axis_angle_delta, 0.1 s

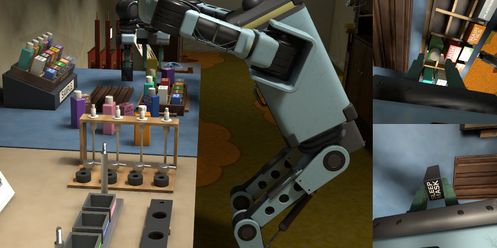R 579 -214 91, 1 -1 -100, -16 99 -1, 29. L 460 -1 138, 0 1 -100, -100 -1 0, 42. Base. Camera 298 1829 525, 2 -95 -31, -100 -3 4

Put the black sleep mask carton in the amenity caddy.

right position: -1.5 2.5 3.1; rotation: 0.01 0.00 1.00 6.0; gripper: 2.3
left position: 0.0 3.9 1.4; rotation: -0.02 0.00 1.00 6.0; gripper: 5.2
base: 0.0 0.0 0.0
